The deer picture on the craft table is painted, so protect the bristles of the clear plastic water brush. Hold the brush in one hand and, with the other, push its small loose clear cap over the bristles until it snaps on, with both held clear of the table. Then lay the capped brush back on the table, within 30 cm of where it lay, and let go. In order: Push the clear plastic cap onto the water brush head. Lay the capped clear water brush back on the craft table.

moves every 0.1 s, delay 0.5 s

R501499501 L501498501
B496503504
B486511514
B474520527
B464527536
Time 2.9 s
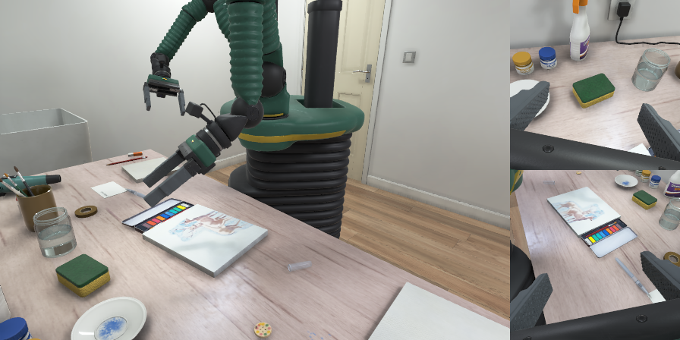C522 R420552526524559423414476455110e457455590 L442570396423555467466509594110e496455434

B460531540
B461530539
B468524533
B479515522
B492505509
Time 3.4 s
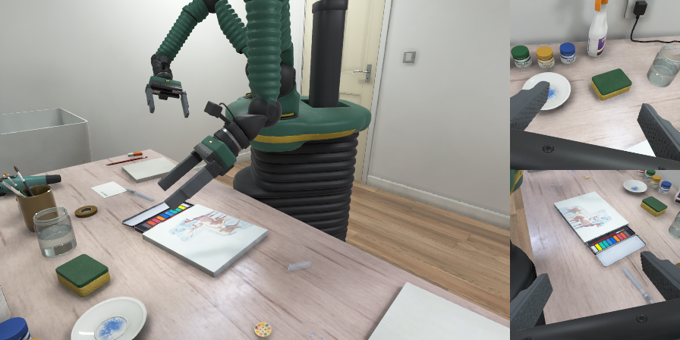C522 R434552509531559425418476448110e464455578 L467569382427555460457509590110e514455426

hold
hold
hold
hold
hold
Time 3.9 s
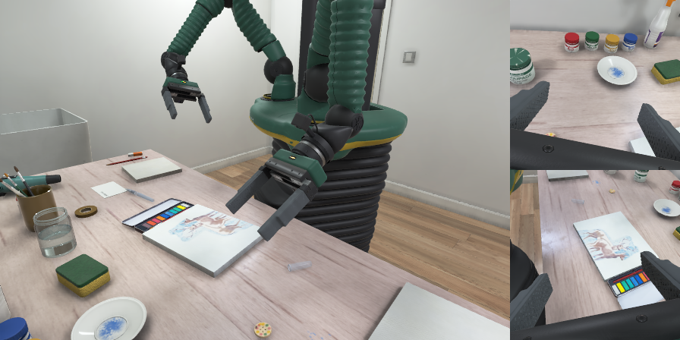C522 R450552491537560429423476440110e474456563 L495570368430555454450508586110e540455416

hold
hold
hold
hold
hold
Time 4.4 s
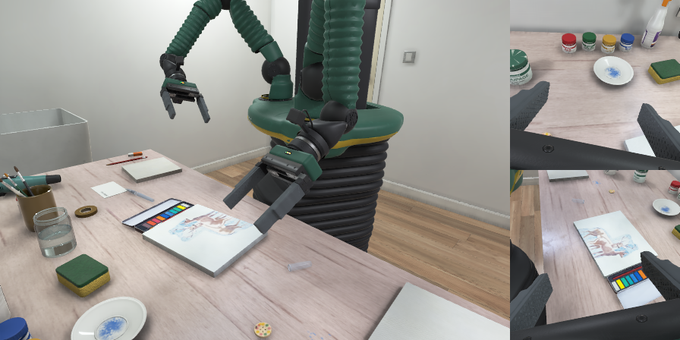C522 R449552493537559428423476441110e474455563 L493570369430555454450509586110e539455416

Re499502506
Re497504515
R501499501e495506522
Re495508525
Re495510526
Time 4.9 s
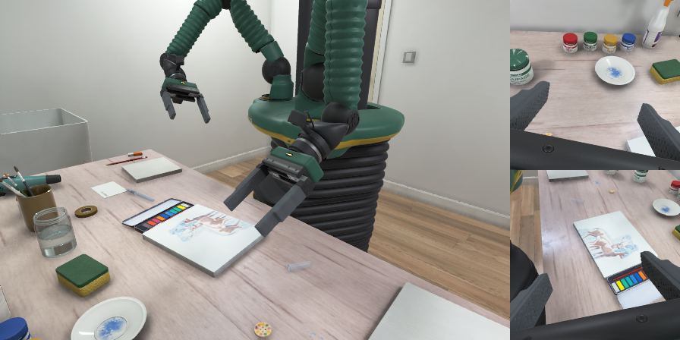C522 R448552493537559428423476441110e474455563 L493570369430555454450509586110e539455416

Re495512526
Re495514526
R500499501500500500460e495515525 L501498501500500500460
R497501497500503500460e495511517 L502499501500500500460
R493504491501507500460e495506505 L503500502500500500460
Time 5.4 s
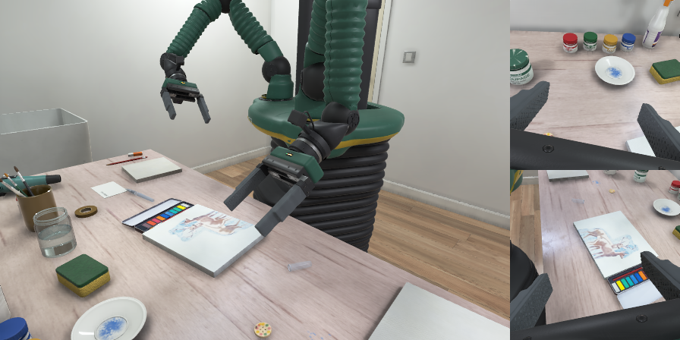C522 R448552493537559428423476441110e472459574 L493570369430555454450509586110e539455416

R487508485502512500460e495503497 L505500502500500500460
R482511480502515500460 L507501502500500500460
R480513479503518501500 L508501503500501500470
R479514481504519501500 L508502504
R479514483505520501500 L510502504
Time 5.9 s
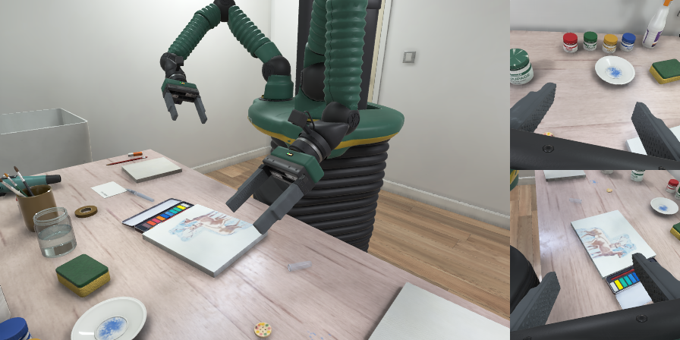C522 R447553491534560427420477444076e469465583 L493570369430555454450509586080e540455416

R479513484505520500500 L512503504501501500500
R479513487505519500500 L513503504
R480513489505519500500 L514504505
R481513490505519500500 L515505506500501500500
R483512491505519499500 L515505506
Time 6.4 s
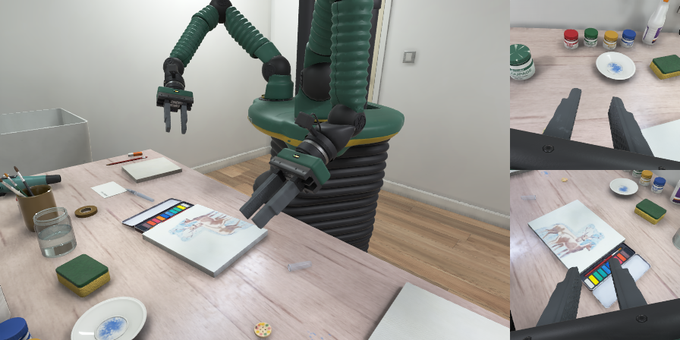C522 R436561480510564424407479470036e466466579 L497571371430555455451509587036e542456414

R484512493505520499500 L515504505501501500500
R484512494505520499500 L515505506501501499500
R485512495504519498500 L515505506501501499500
R486511496504519498500 L515505506
R488511496503519498500 L515505506500502500500
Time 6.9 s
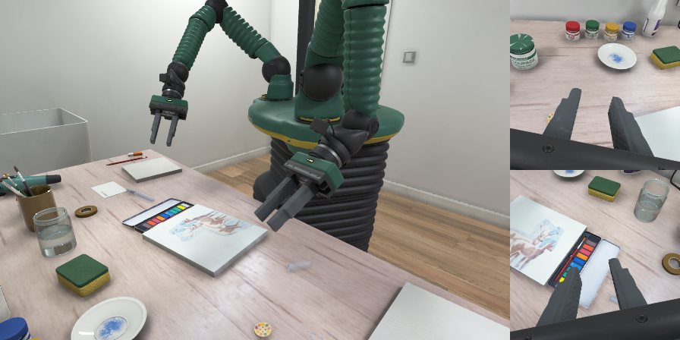C522 R426568473487571431402482501036e463466571 L504574373429556456452508587036e546459411

R489511496503519498500 L515505506
R490510497502519498500 L515505506501501500500
R491510497502519498500 L515506506501501500500
R492510497501519498500 L515506506501501499500
R492510498500519498500 L515506506501502499500
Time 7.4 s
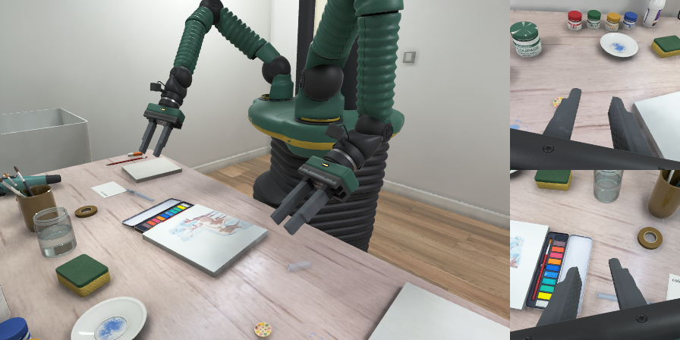C522 R417576470466577446408485537036e459469562 L513578376429557459454507589036e550462409

R492509498499520499500 L514506506
R494509498499520499500 L514506507501501500500
R494509498499519500500 L514506507501501500500
R494509499498519500500 L515506506501502500500
R495509499498519501500 L514506507
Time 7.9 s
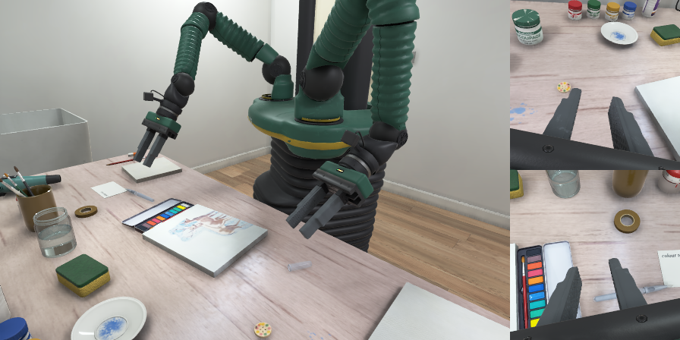C522 R412582468455580461424488563036e455475552 L520582378429558461456506590036e554465406

R495508499498519502500 L513506508501502499500
R495507500497519502500 L513507508
R495507502497519503500 L513508508501502499500
R496507503497518503500 L513508509
R497507503498518504500 L513507509501502499500
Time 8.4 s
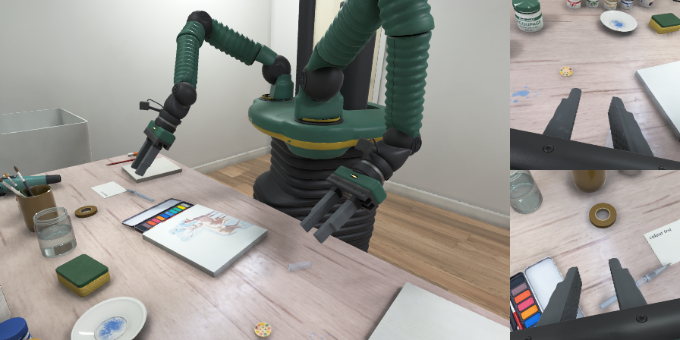C522 R409588467444580477451491586036e451483543 L527586381428559464459505591036e559469403

R498506504498519504500 L511508510501503499500
R499506505498519505500 L510509510
R500506506498518505500 L509509510501502500500
R501506507499518505500 L508508511502503499500
R502505508499519505500 L506508511502503499500
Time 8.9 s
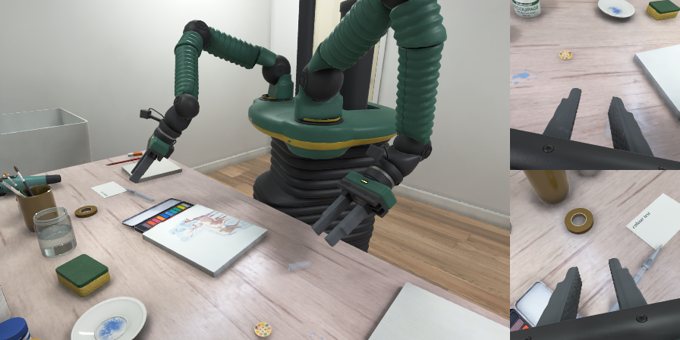C522 R406592467435576494483493598036e450491532 L533590385427561467462504592036e564474401

R503505508499519505500 L504508510501502499500
R505505509499518505500 L502507510501502499500
R507505510500518505500 L500506509501502499500
R509505510500519504500 L499505507501502499500
R510505509500518503500 L498505506501502499500
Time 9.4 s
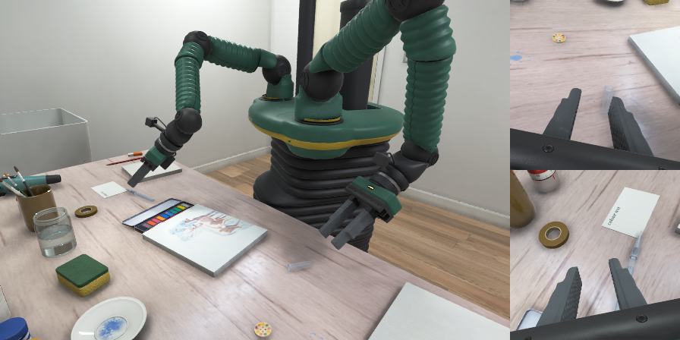C522 R406596470431570516518496598036e452500521 L538596390427562472466502594036e567479399

R510503508500515502500 L498503505501502500500
R508502507500511502500 L499502504501501500500
R505500504500506501500 L500500503
hold
hold
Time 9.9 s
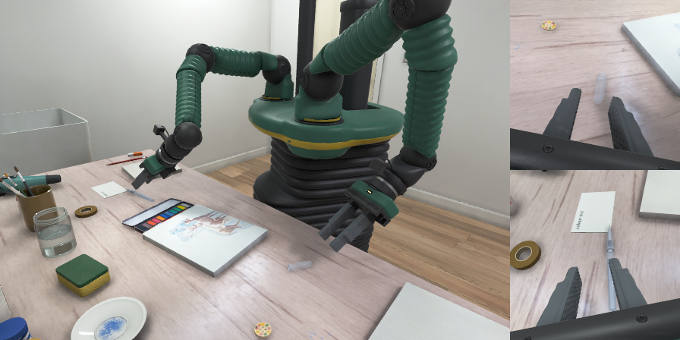C522 R409600474435565538550499586036e456509512 L537600394427564476469501595036e568482397

hold
hold
hold
R500497501 L501497501
hold
hold
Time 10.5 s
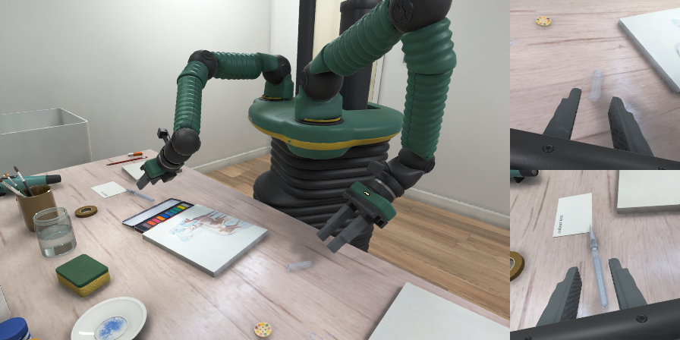C522 R412601476438564545559500581036e457512510 L537601395427564477470500595036e568482397

hold
R498502504 L496502500
R495507507 L491506499
R489512511 L485511498
R486515513 L480515497
R485516513499501500500 L479516496
R486515512 L481515496
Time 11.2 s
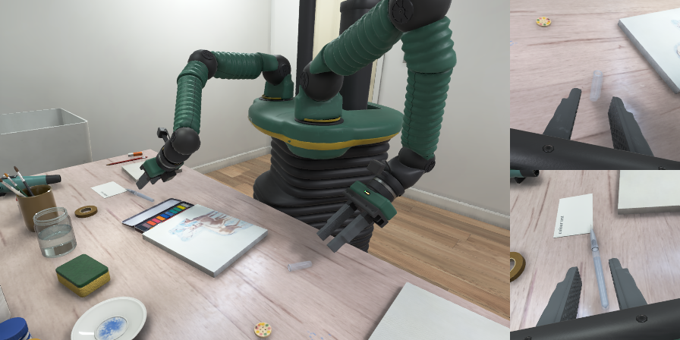C522 R411601476438564545559500581036e457512510 L536601395427564477470500595036e567483397

R490511510 L486511497
R494507507 L491507498
R496503504 L496504499
R498501502 L498501500
L499500500
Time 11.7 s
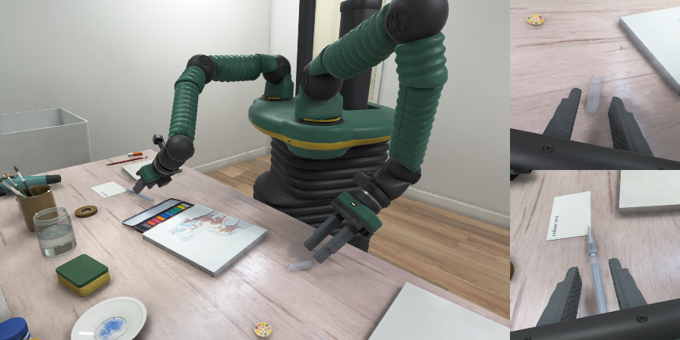C522 R405608481439564546560500580036e455517513 L528608393427564477470500596036e565490392

R501499501 L500499501
hold
R501499501500500500494 L501498501500499500494
hold
hold
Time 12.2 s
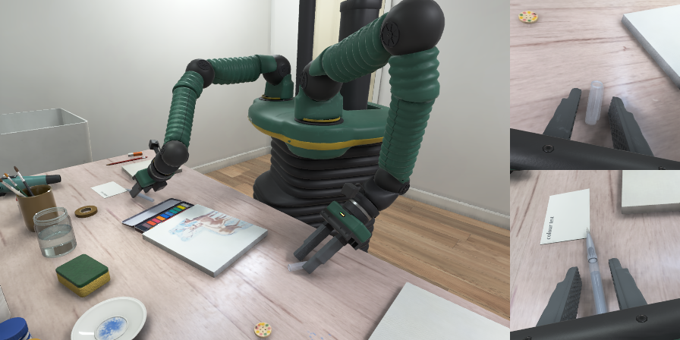C522 R402612483439565545560500580036e454519513 L524612391427564477470500595036e563492391

hold
R500498501500500500470 L501498501500500500470
hold
hold
hold
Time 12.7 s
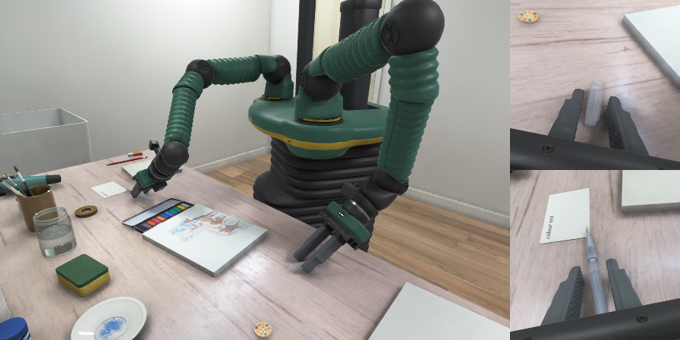C522 R402612483439565546560500580030e454519513 L524612391427564477469500595030e563492391

hold
hold
hold
hold
R501499502
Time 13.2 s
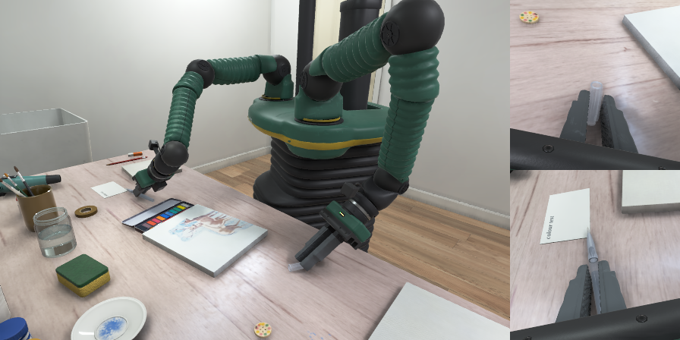C522 R402612483439565546560500580011e454519513 L524612391427564477469500595016e563492391

hold
hold
R501499501
hold
R501498501500499500500 L500499501499501500500
R501493501500498500500 L498494502499502500500
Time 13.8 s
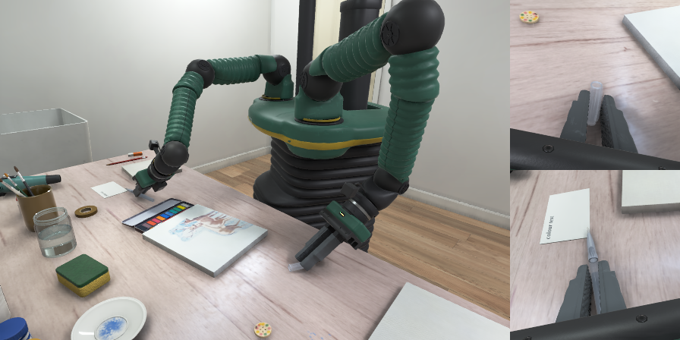C522 R402612484439565546560500580011e454519513 L524612391427564477469500595016e563492391

R501487501500495500500 L496489504500503500500
R501484501499490500500 L493486507500508500500
R502485501499485499500 L490485510500513500500
R503485501499482498500 L486485512500516500500
R504486501499481498500 L482486515500517500500
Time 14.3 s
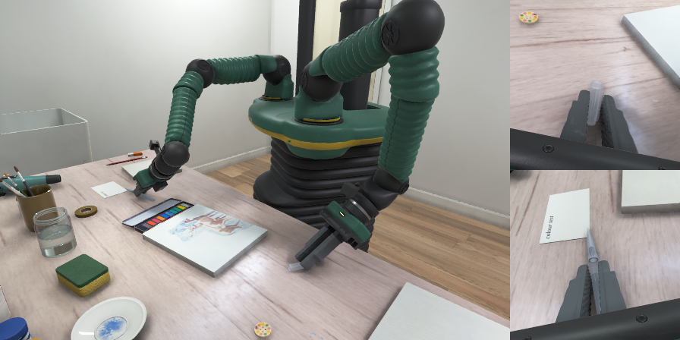C522 R402611484438564544558500582011e454518514 L523610392427564478471500596016e563491391

R505487502499481498500 L477487517500517501500
R507487503500481498500 L474487519500517501500
R508487503500482497500 L472488521500517500500
R509488504500482497500 L470489523500517500500
R509490504500481497500 L467490524500517500500
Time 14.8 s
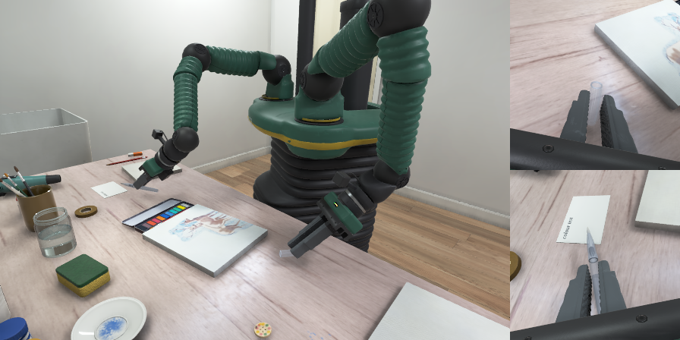C522 R403604483430566525534501594011e450504523 L517604396424565494493500600016e555484393

R510490505500481498500 L465490525500517500500
R511491505500481498500 L464490526500517500500
R512491505500481498500 L463491527500516500500
R512492505500481499500 L462492528500517501500
R512493505500481499500 L462493528500517501500
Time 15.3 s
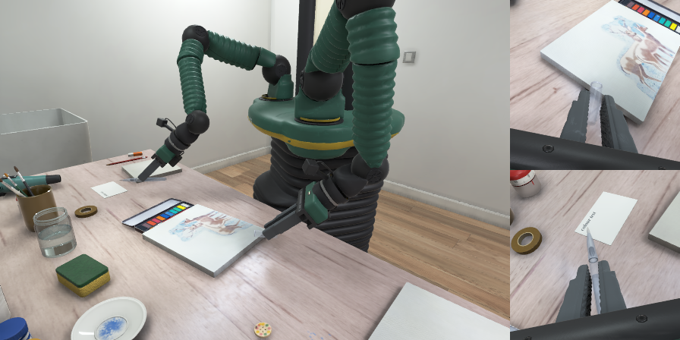C522 R407598485428570500500500600011e450491535 L501599407426564518524500597016e541477395

R512493505500481499500 L461493528500516500500
R513494505500481500500 L461493528500516500500
R513494505499481500500 L461493529500517500500
R513495505499480500500 L462494528500517501500
R512496505499480501500 L463495527499516501500
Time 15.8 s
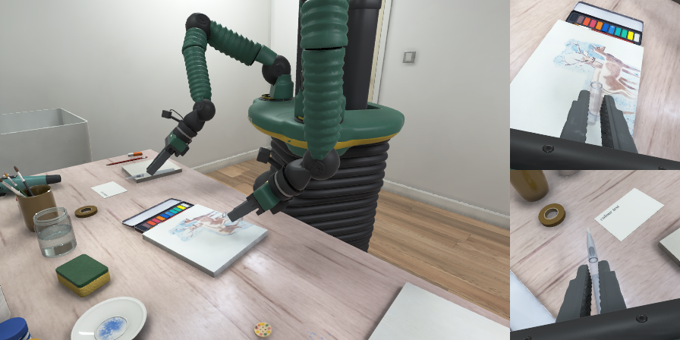C522 R413594487434572476466500594011e451481548 L481595421435564541553500585016e525474400

R512496505499481502500 L464495527500516500500
R513497504498481501500 L465495527500517500500
R513497503498481501500 L467496526500517500500
R512497503498481501500 L470497524500516501500
R511498502497481501500 L472497523500516501500
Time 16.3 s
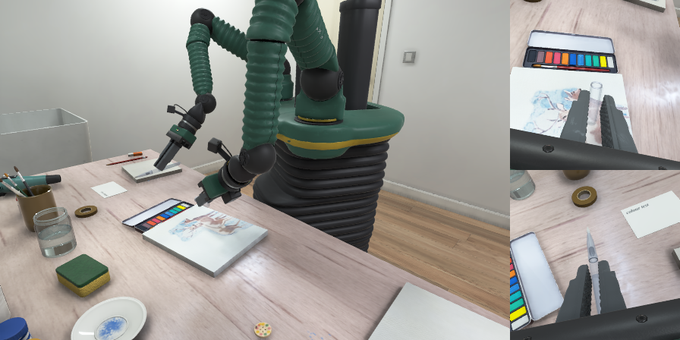C522 R419592489447571454435500576011e453478563 L460593435450564558576500565016e508473408

R511498501497480501500 L475497521499516501500
R510498501497481501500 L478497520499516500500
R510498501497481501500 L481497518500516500500
R509498499497481501500 L484498516500516500500
R508499498498481501500 L489499513500516500500
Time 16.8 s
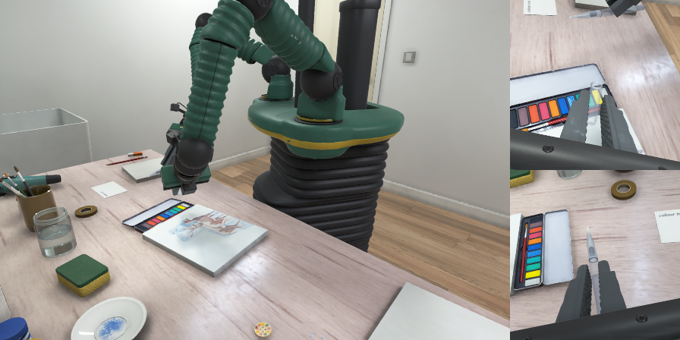C522 R426591490464569437413500549011e455481580 L442592449471564571593500538016e493478416

R507499498498482500500 L493499511500514501500
R505499498499487500500 L496498508500510501500
R504498498499492500500 L498498506500506500500
R503498498
R501498499500499500500
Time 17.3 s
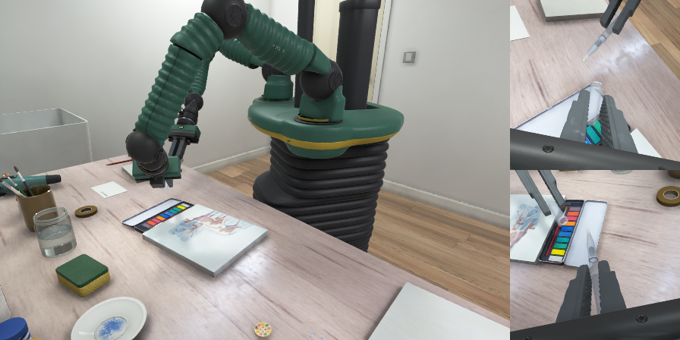C522 R431591490488565425401500516011e457495597 L433592458494565576600499508016e482486424

hold
hold
hold
hold
R502499499
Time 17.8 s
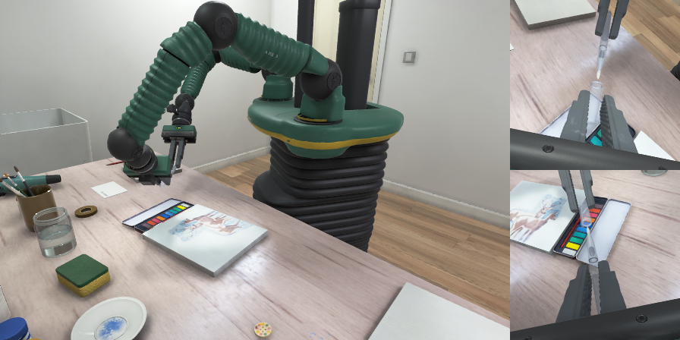C522 R432591489498564423400500502011e457502602 L431592460502565576600500498016e479489426

R502499498
L501499499
hold
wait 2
L502498503
L502498507
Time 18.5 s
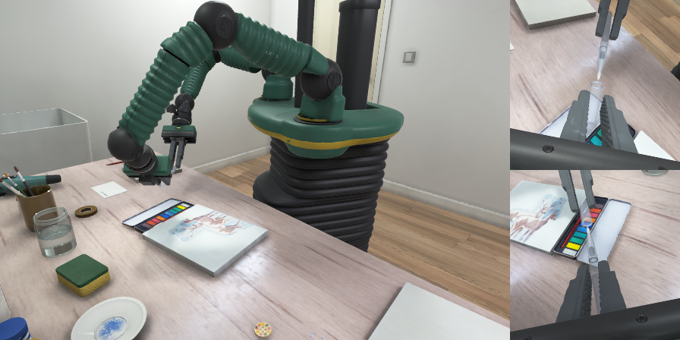C522 R432591489498564423400500502011e457502601 L431592460502565576600500498016e479489426

L502498510
L502498513
L502498515
L501499517
L501499518
L502498518
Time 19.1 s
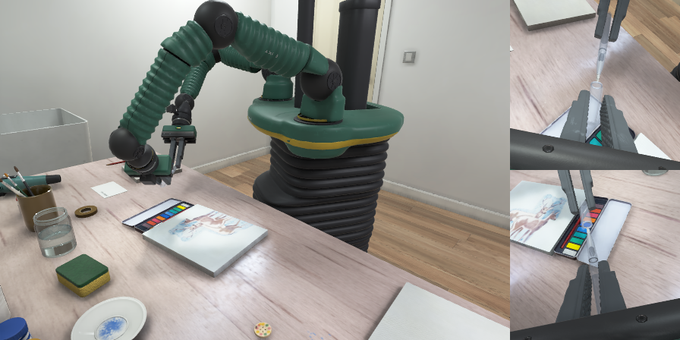C522 R432591489498564423400500502011e457502601 L432591462502565576600500498016e479488427

L502498517
L502498515
L501498513
L501498511
L502498512
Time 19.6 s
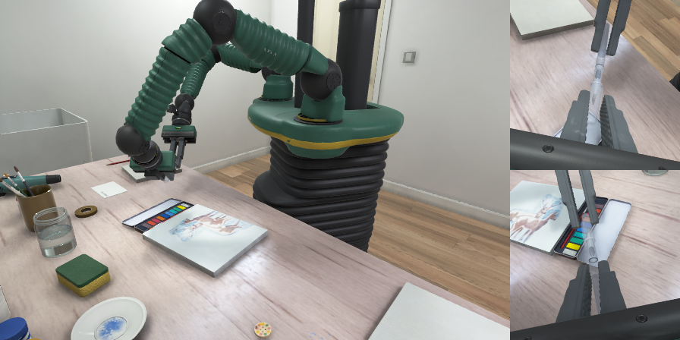C522 R432591489498564423400500502011e457502601 L432591472502565576600500498016e479486430

L502498513502501500500
hold
hold
R501498493 L503498504
L503498499
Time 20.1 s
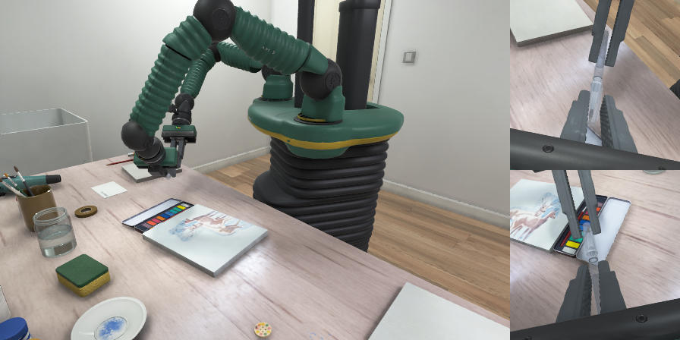C522 R432591490498565424400500502011e457501601 L432592476501566575600500499016e479484433

L502498495
L502499492
R500499498499500500500
L501499496
hold
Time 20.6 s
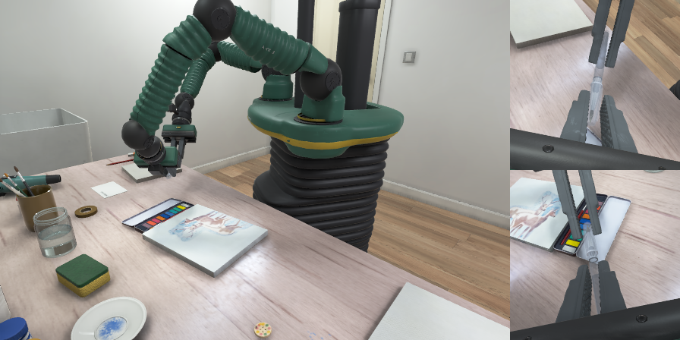C522 R432591490499565424400500502011e457501601 L432591476501566576600500498016e478485432

hold
L502499497500500500522
hold
hold
R502498500
